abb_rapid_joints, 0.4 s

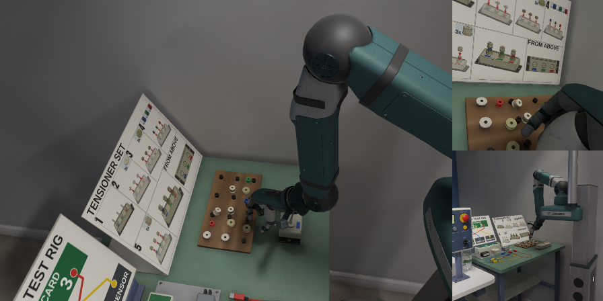R joints 32 62 128 -52 29, 445 -208 954, 28 16 -95, 58 -82 3, 18, tips 15 24 124, 15 70 126, 6 43 74. Torso joints 887. Camera 476 310 1824, 4 -66 -75, -100 1 -6
MoveAbsJ [32.3,61.6,127.7,-51.6,28.5], vmax, fine, tool0;
g_MoveTo 17.5;
Set_thumb [14.7,23.9,123.9];
Set_index [15.5,69.8,125.5];
Set_middle [5.9,43.1,74.4];
Set_torso [886.6];

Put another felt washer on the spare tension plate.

MoveAbsJ [26.5,65.5,117.0,-44.9,29.2], vmax, fine, tool0;
g_MoveTo 18.0;
Set_thumb [14.8,23.7,124.0];
Set_index [14.5,70.2,125.5];
Set_middle [5.7,43.2,73.8];
